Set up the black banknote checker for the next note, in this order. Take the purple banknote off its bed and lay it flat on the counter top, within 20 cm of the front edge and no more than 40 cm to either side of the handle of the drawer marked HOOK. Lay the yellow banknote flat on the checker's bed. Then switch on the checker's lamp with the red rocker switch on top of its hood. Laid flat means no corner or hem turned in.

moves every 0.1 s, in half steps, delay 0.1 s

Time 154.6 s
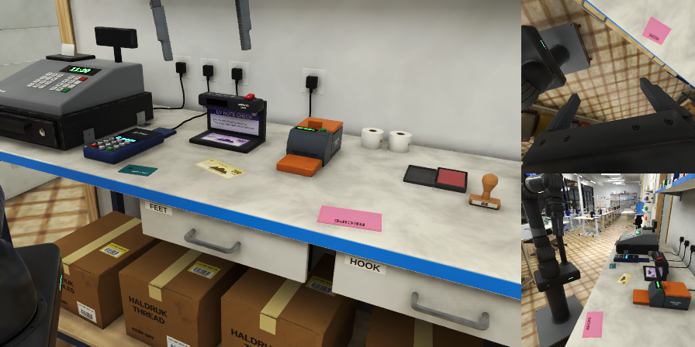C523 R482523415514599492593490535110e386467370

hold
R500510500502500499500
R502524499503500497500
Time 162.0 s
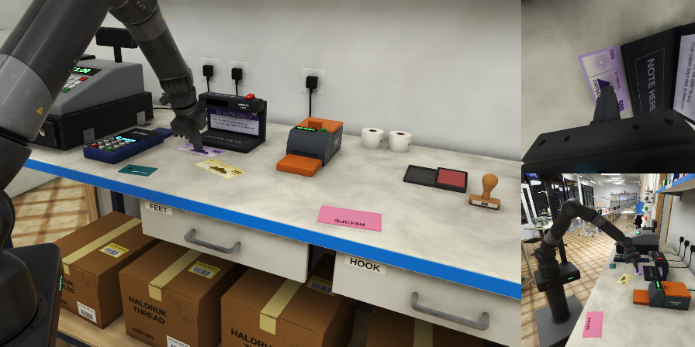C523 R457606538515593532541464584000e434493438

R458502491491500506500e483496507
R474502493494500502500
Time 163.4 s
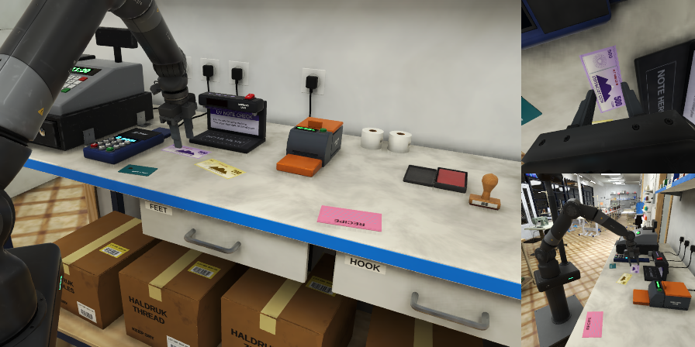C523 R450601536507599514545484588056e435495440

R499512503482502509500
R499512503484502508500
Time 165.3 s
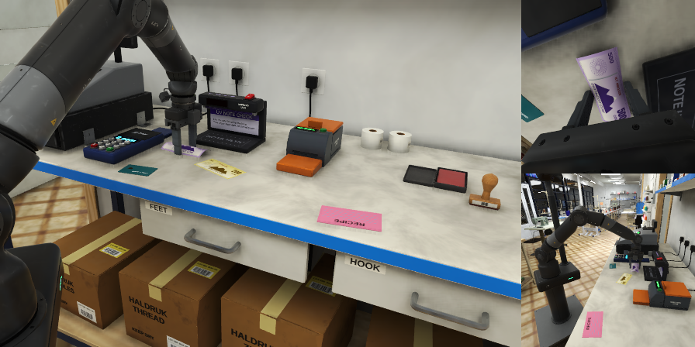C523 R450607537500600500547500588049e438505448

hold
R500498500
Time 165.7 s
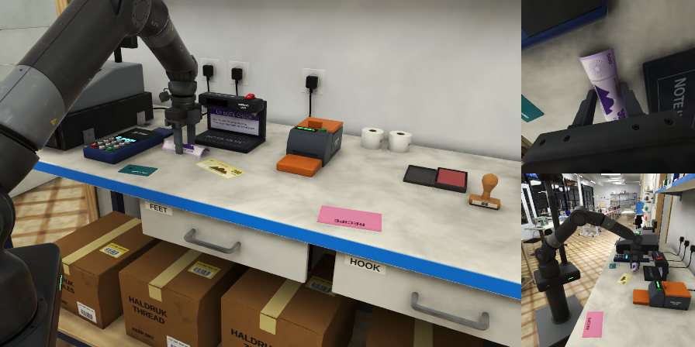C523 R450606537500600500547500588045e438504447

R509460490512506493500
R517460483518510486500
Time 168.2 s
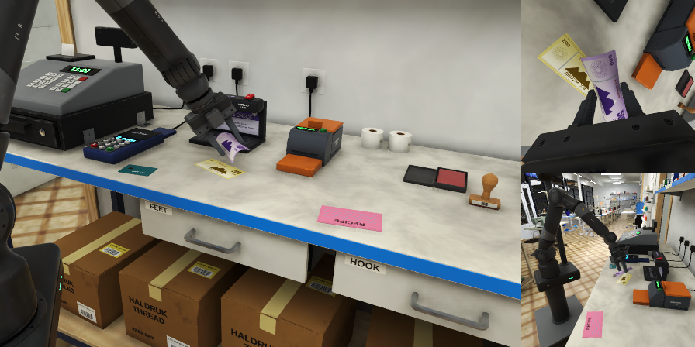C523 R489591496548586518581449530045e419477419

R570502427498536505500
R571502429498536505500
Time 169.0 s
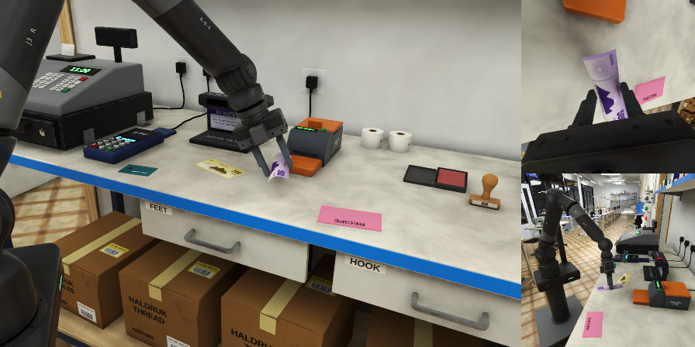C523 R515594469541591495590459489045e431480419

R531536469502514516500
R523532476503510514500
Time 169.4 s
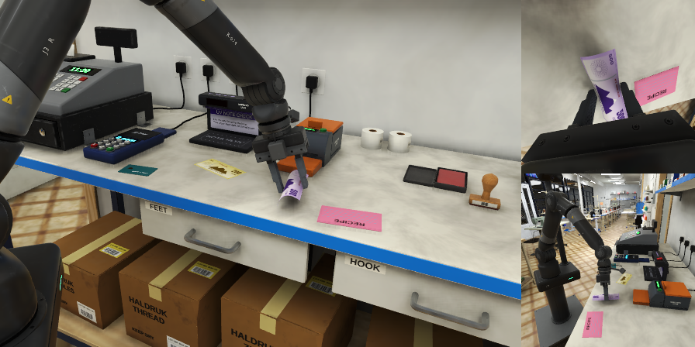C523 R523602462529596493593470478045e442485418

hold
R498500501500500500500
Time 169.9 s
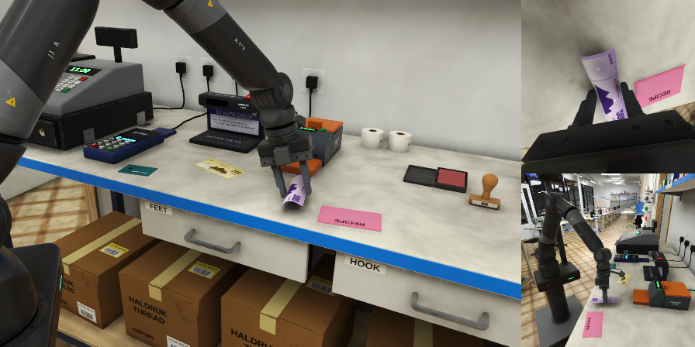C523 R523603461527596493593472477045e443485418

R500498500500500500538
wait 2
R500500500
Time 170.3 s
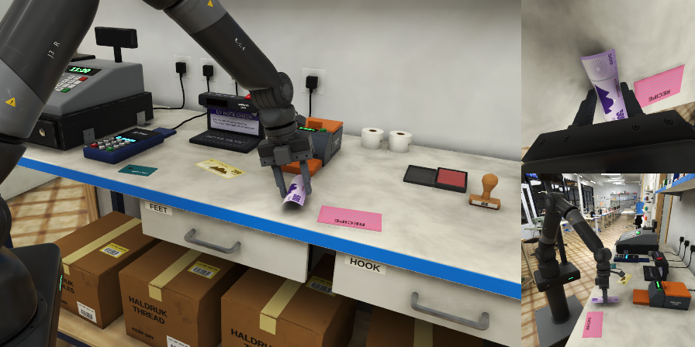C523 R523603461527596493593472477049e443485418

hold
hold
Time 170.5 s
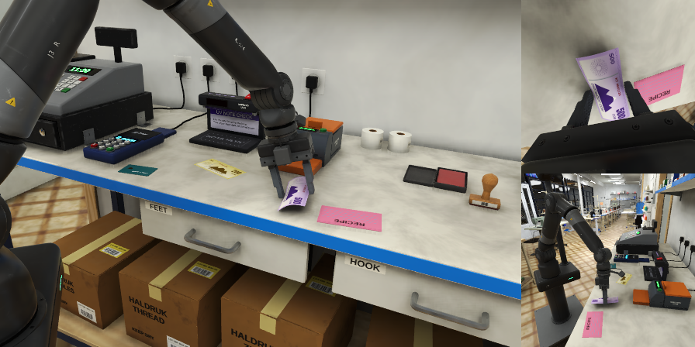C523 R523603461527596493593472477067e443485418

hold
hold
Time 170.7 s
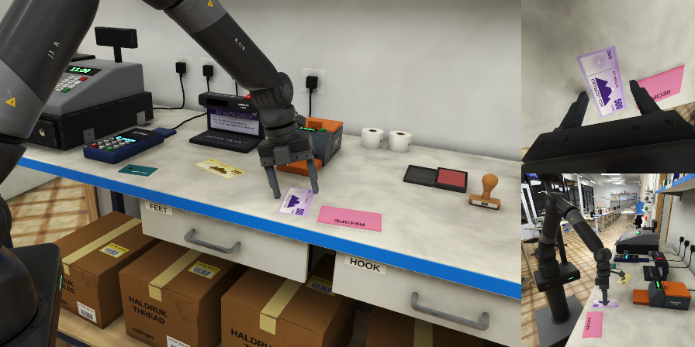C523 R523603461527596493593472477083e443485418

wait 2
R500490500
R499474503
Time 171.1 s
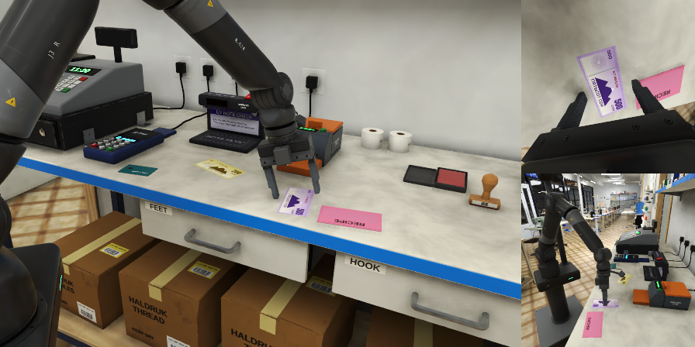C523 R523603461527596493593472477083e443485418

R489458511501494497500
R472450526500482494500
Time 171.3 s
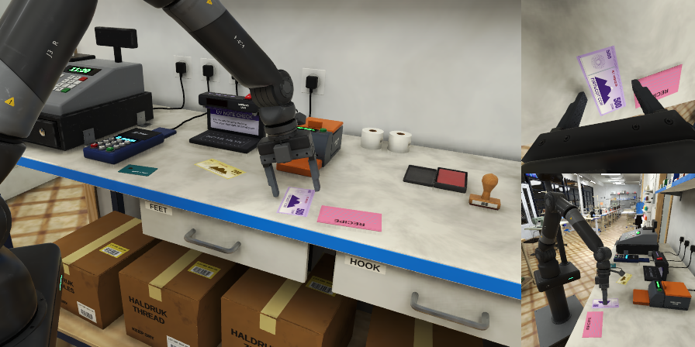C523 R523600461527596493593472478083e441483416

R458454540499472492500
R451470549501468491500
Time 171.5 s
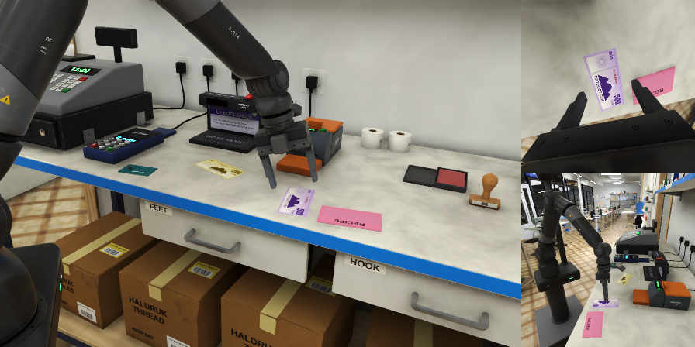C523 R520594464530595496594470485083e437481414

R446482554501466491500
R444486554500464489500
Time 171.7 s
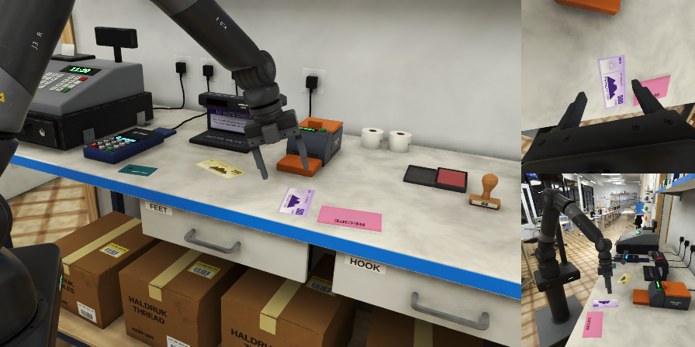C523 R514592470533594500594467496083e433479414

R444488554499464492500e467488502
R443490557499464496500
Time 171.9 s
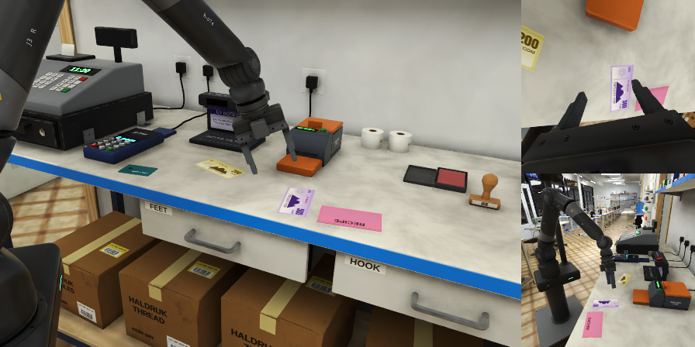C523 R509591475537593504593463509083e429478414

R443496557497464499500
R444498554498464501500
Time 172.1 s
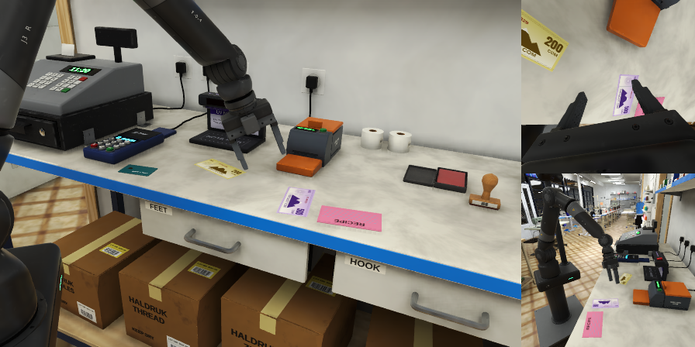C523 R503590481537593508590462521083e428477414

R443502557498464505500
R445504556497464508500
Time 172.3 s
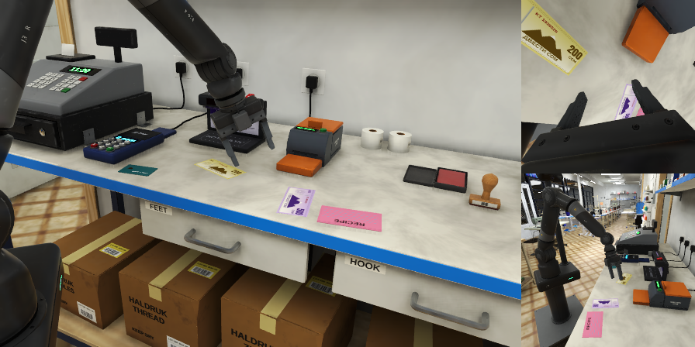C523 R497590487535593512587463533083e428477414

R446506554495464509500
R447508551494464511500
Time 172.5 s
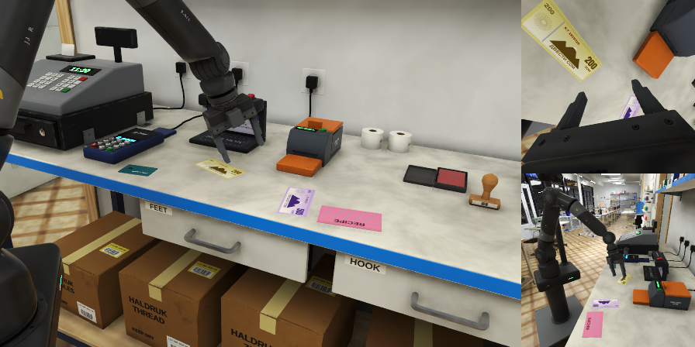C523 R491590493530594515583466545083e429478415

R447510551494466511500
R452510547494470511500
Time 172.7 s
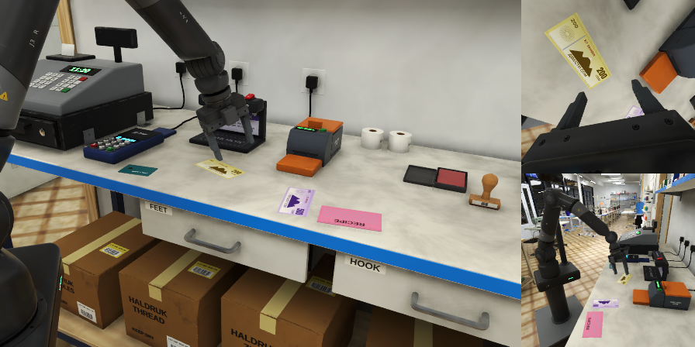C523 R485591499524596516577471556083e431479417

R460508540495474510500
R470506529497482508500
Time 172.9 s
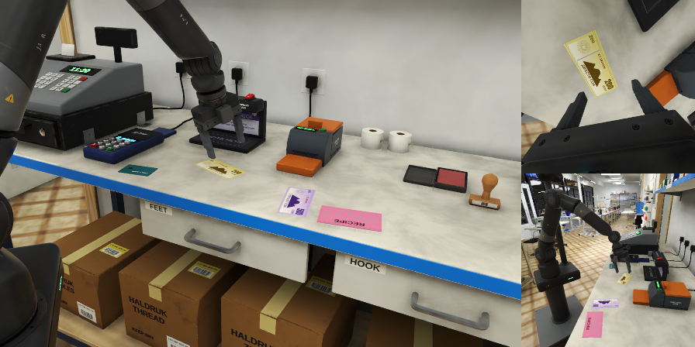C523 R480592503519597516572475565083e433481418

R482502515500490504500
hold
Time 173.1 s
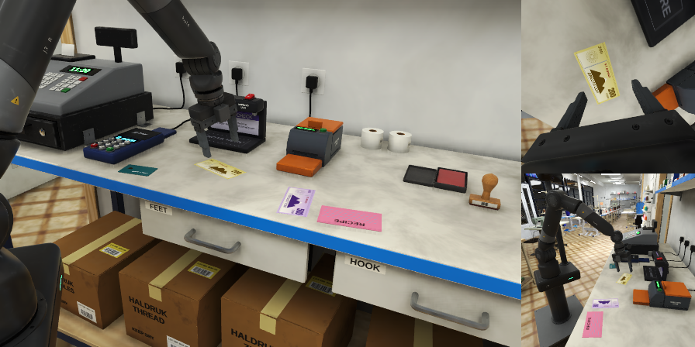C523 R477593506516597516569477569083e433482419

R500500500500498500500
hold
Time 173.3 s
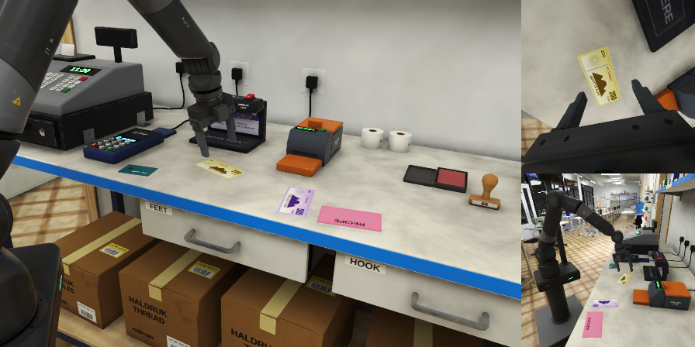C523 R477593506515597516568478570083e434482419

hold
R500506500497500503500
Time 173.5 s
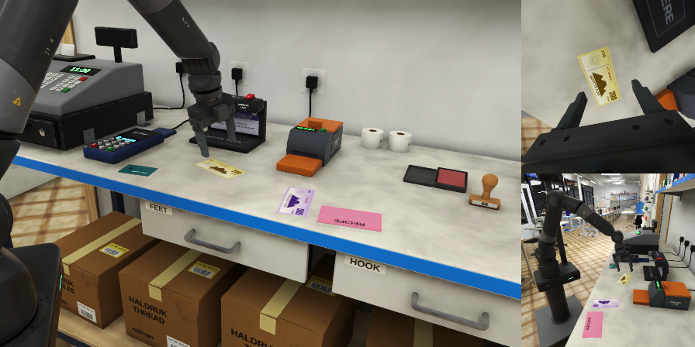C523 R477593506515597516568478570083e434482419

R500516500492500507500
R500530500486500514500
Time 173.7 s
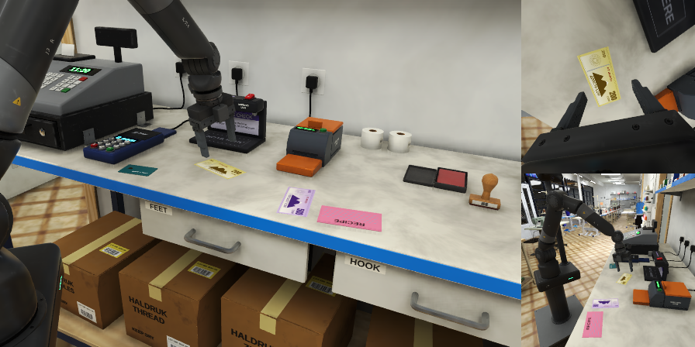C523 R477594506514598515568480571083e435483421

R497540499481500518500
R500546500481500518500
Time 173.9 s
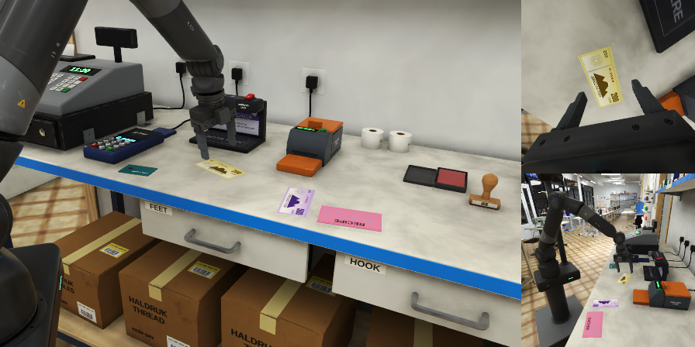C523 R477597506509599509569488571083e439486424

R500546500484500515500
R500540500
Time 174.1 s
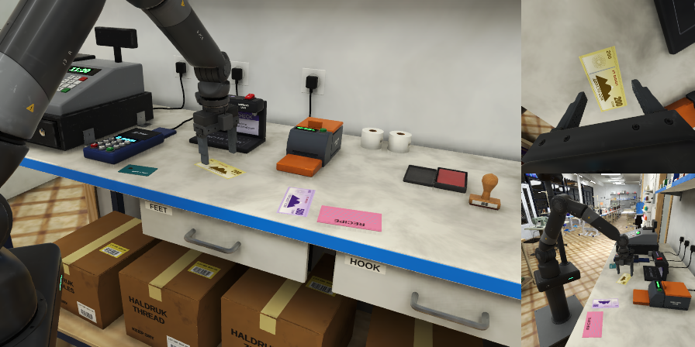C523 R477602506502600502569497572083e443491428

R498530501497500503500
hold
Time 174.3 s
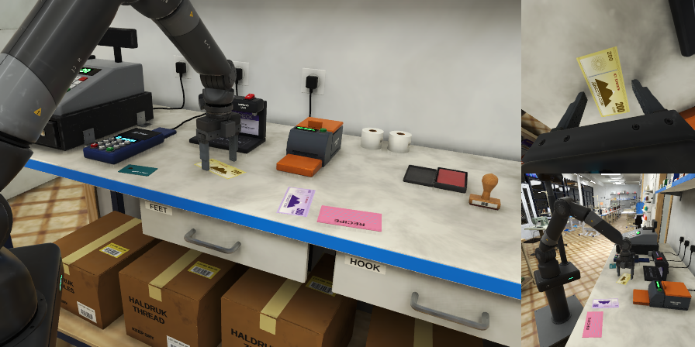C523 R477606506500600500569500572083e444492429

R500506500
hold
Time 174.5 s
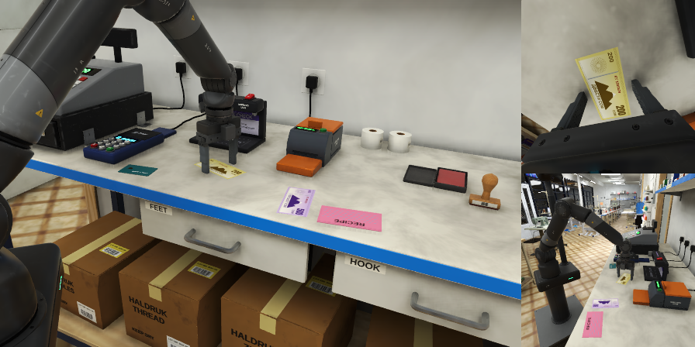C523 R477607506500600499569500572083e444492429

hold
R500504500500500500462
R500502500
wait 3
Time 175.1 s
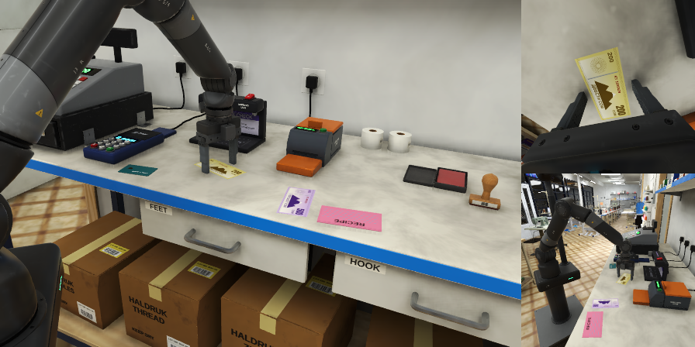C523 R477607506500600500569500572079e444492429

hold
hold
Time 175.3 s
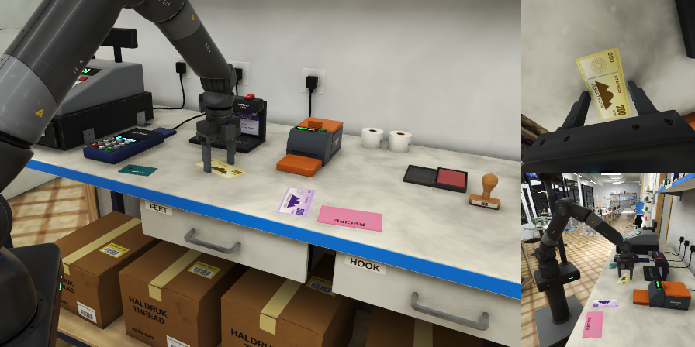C523 R477607506500600500569500572060e444492429

hold
hold
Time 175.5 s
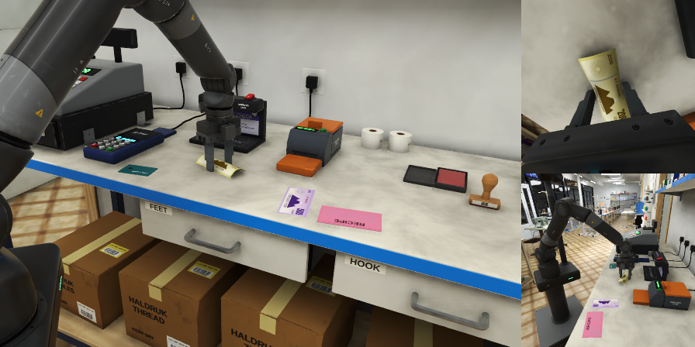C523 R477607506500600500569500572046e444492429

R500500500
R500486500502500499500
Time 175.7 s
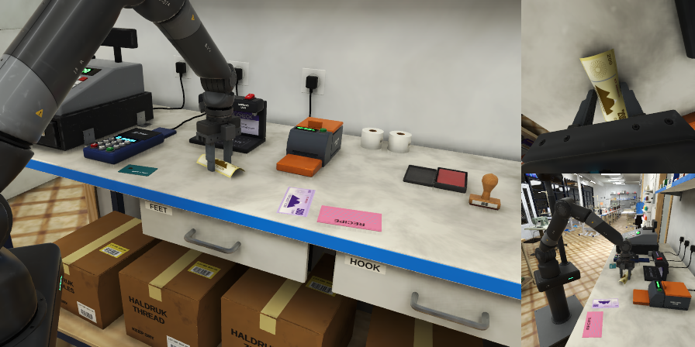C523 R477607506500600500569500572045e444492429

R500470504503498497500
R500460515512494491500
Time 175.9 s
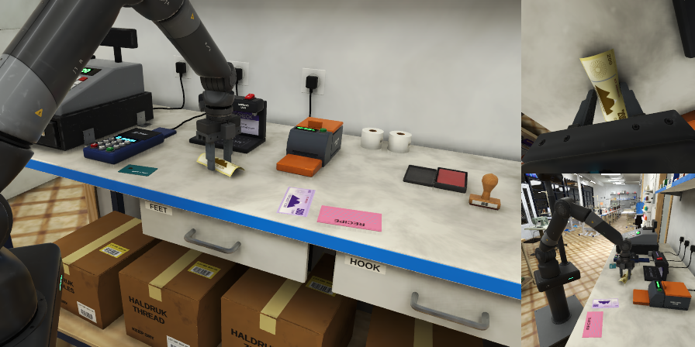C523 R477604507501600501569499572045e443491428

R499462526518490486500
R499470530523488482500
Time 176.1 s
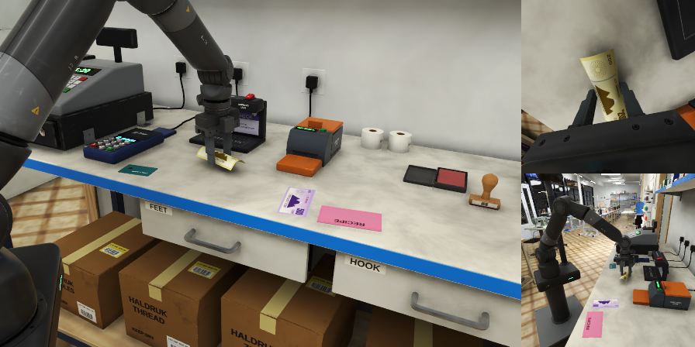C523 R477600509505600507566491574045e441489426

R500476532524488480500
R501480534526486479500
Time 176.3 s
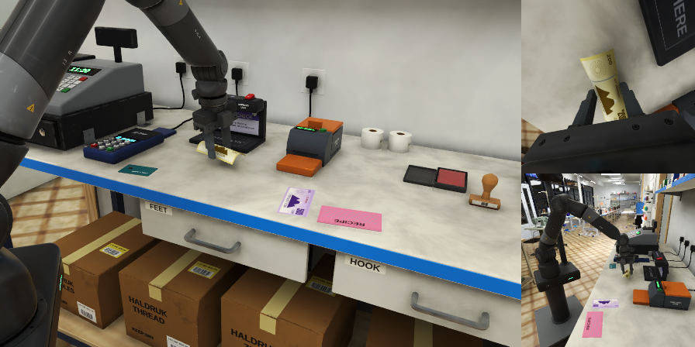C523 R477598513512598516562480576045e438486424

R501482534526486479500
R500482532525488482500
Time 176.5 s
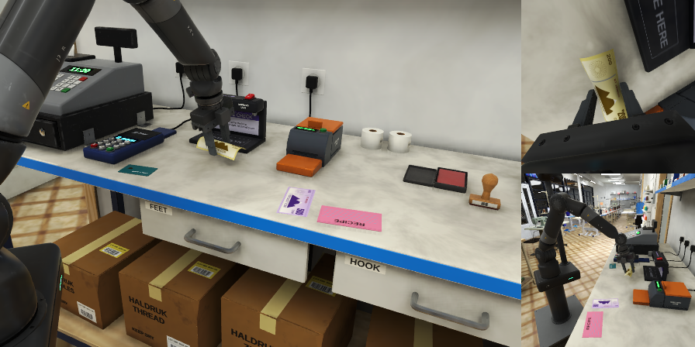C523 R477596516518595526556468577045e436484423

R498484529521490483500
R500486522516492487500
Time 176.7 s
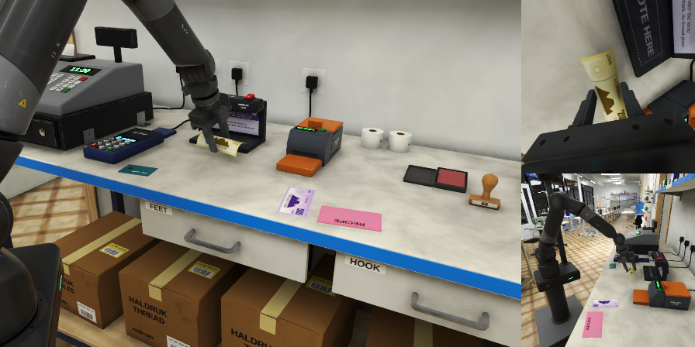C523 R477594519522591534551459576045e434483422

R499490513510494492500
R500496506505496496500
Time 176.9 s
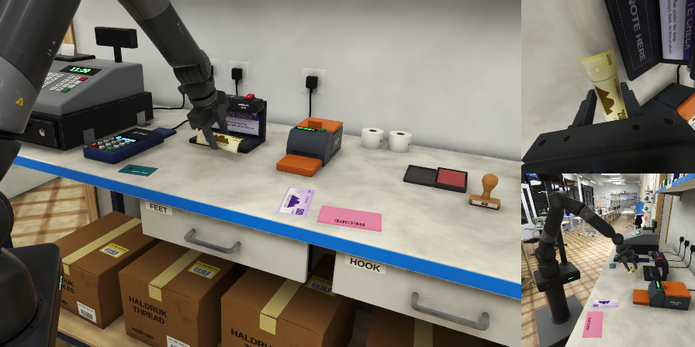C523 R477593521524589539548454575045e433483422

hold
hold
